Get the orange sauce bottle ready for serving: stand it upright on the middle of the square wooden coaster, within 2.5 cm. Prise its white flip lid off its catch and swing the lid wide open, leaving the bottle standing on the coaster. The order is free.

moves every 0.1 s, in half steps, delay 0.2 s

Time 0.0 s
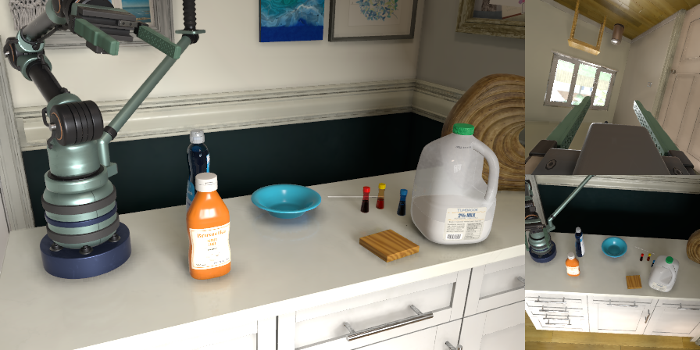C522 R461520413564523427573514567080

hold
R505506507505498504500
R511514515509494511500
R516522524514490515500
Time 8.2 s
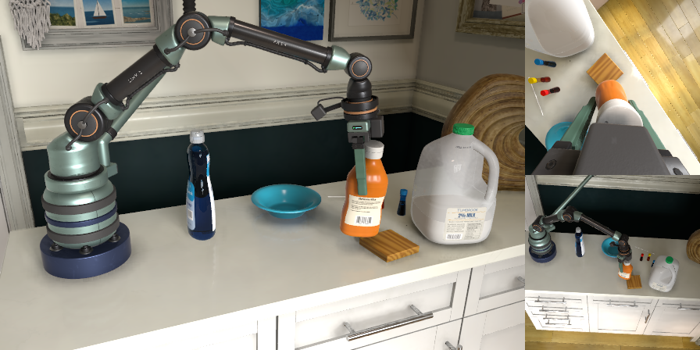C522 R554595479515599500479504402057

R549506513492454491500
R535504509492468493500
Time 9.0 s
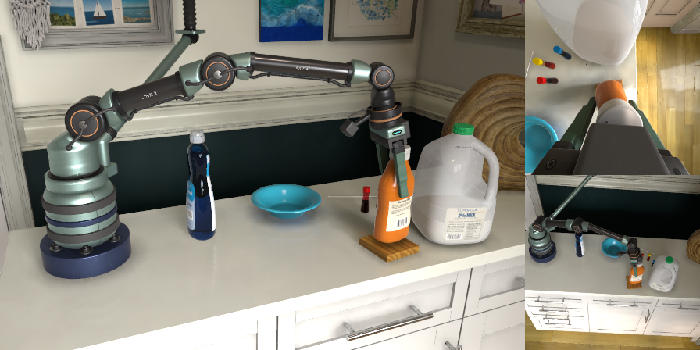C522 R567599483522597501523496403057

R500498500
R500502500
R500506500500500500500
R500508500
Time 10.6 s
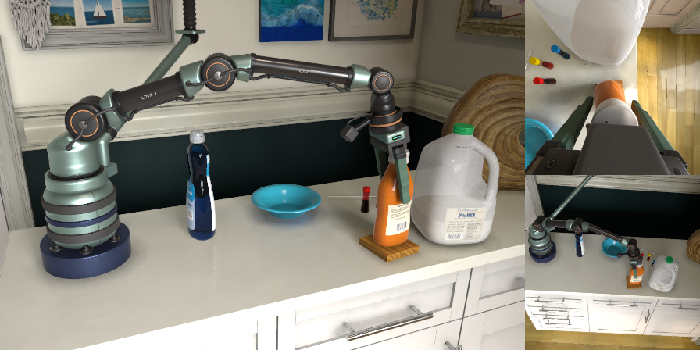C522 R568601483523597501523496403071

hold
hold
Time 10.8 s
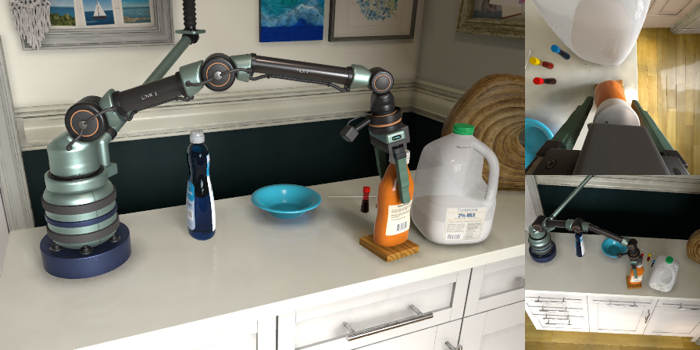C522 R568601483523597501523496403071

R503488500502502489500
R507476501504506477500
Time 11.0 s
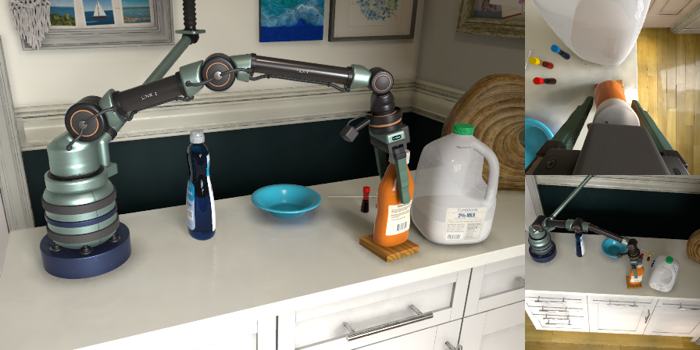C522 R568601483523597501523496403071

R507466501504508471500
R507464501505508467500
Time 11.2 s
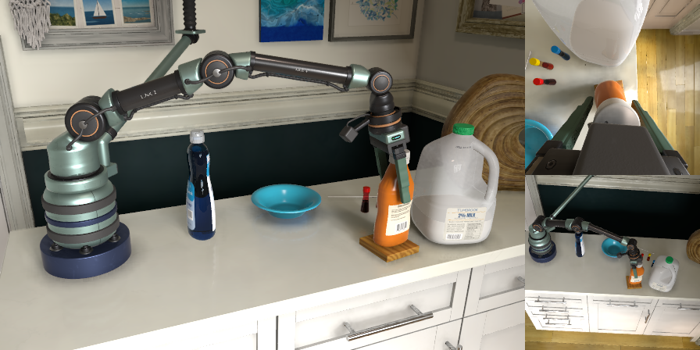C522 R568599483529596501521495402071

R504462501506508466500
R502462501506508466497
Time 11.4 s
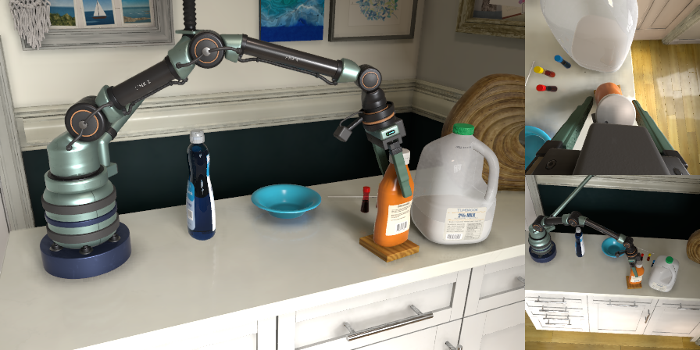C522 R569597483537593502518495402071

R502462501506506466500
R502462501507506467493
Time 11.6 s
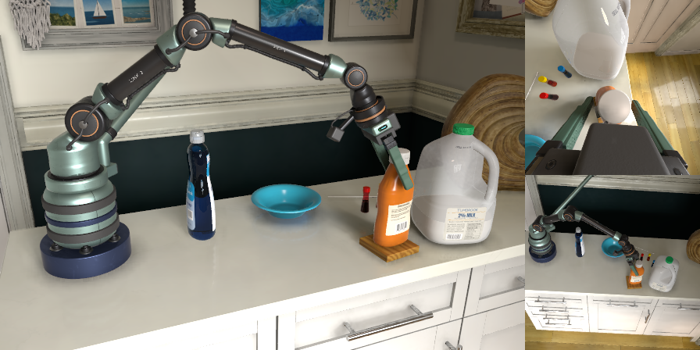C522 R569592483549587503515495401071

R499462502507506467500
R497462503507506467500
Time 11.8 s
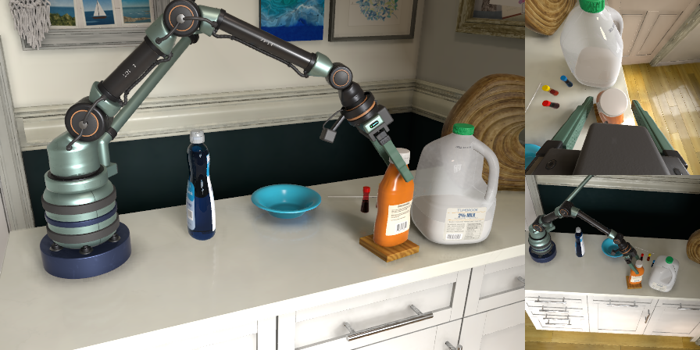C522 R569588483560580503512495401069

R495468503506504471500
R493474502505504478500
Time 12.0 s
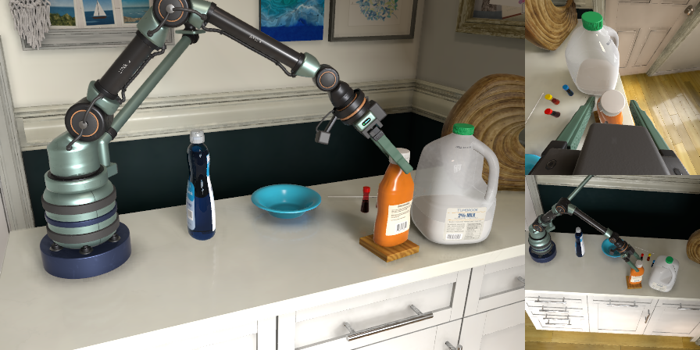C522 R569584483570571504509497400064

R496484502503502487500
R499494502502500494497
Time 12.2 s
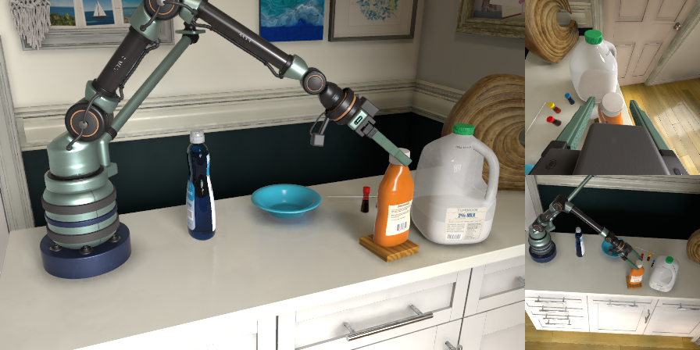C522 R568580483578562504507498400064

hold
R500500500500500500500
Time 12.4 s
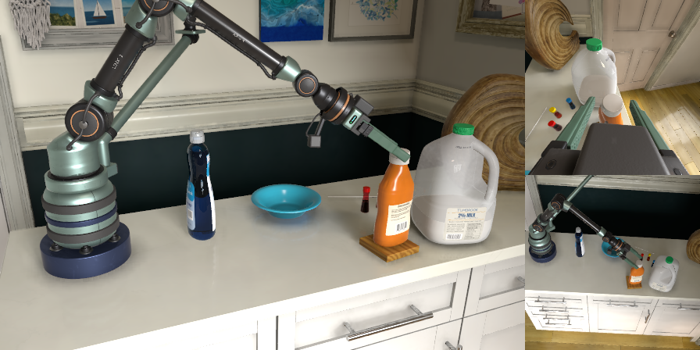C522 R568578484582558505506500400064

hold
hold
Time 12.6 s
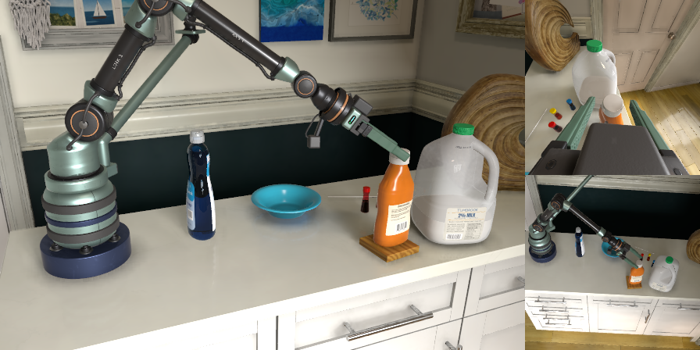C522 R568578484582557505506500400064

hold
hold
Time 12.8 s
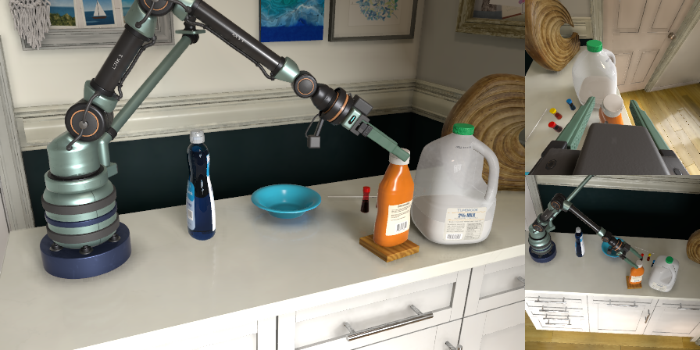C522 R568578484582557505506500400061

hold
R500502500500500500495
R500504500500500500460
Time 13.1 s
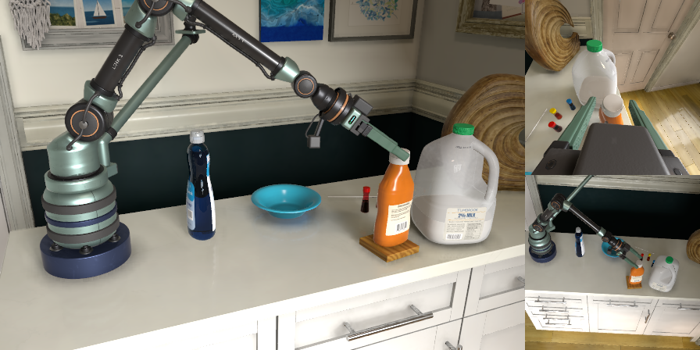C522 R568578484582557505506500400061

R500504500500500500460
R500504500500500500490
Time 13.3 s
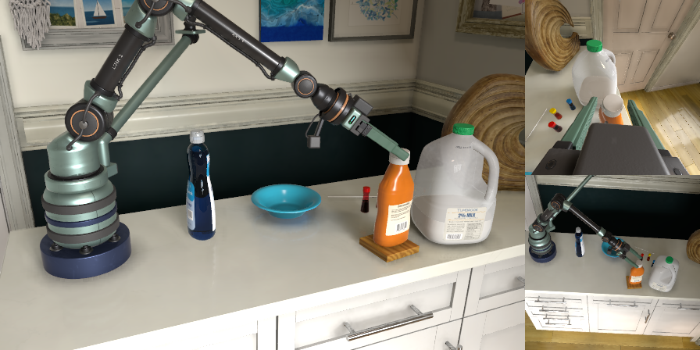C522 R568578484582557505506500400056

R500504500500500500490
R500504500502500501490
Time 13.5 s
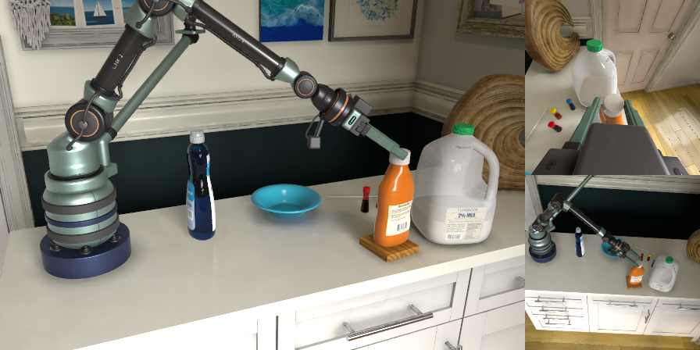C522 R568578484582557505506500400043

R500506500502502501500
R497508500505504504500
R499508502510508506500
R499506502516512512500
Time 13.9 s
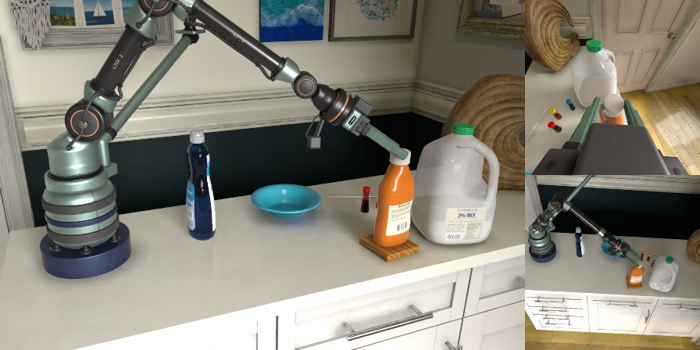C522 R568578483582557505505500400043

R497504503524518515500
R497504503528522516500
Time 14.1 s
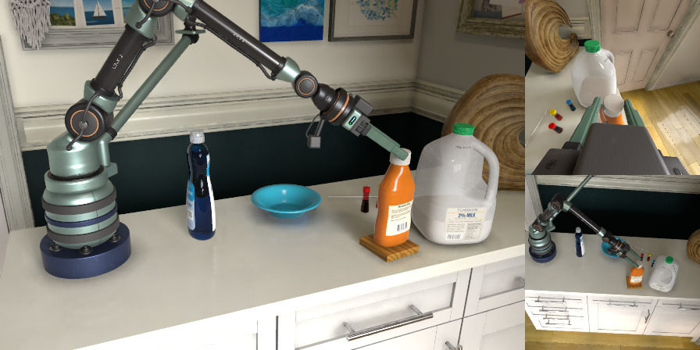C522 R568578483581558504503503400043

R499504502528524513500
R496502502528524513500
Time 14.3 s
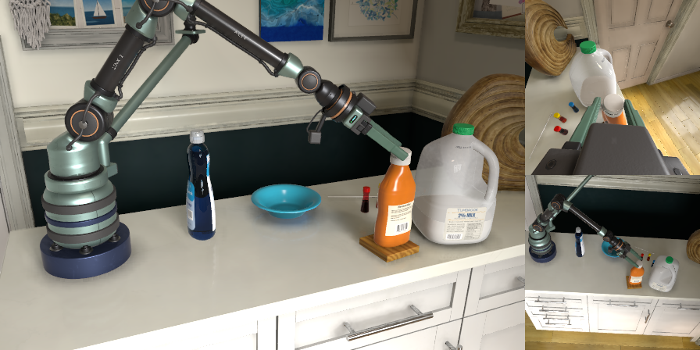C522 R568577483579561504496511401043

R497502500529524512500
R499500502529526509500
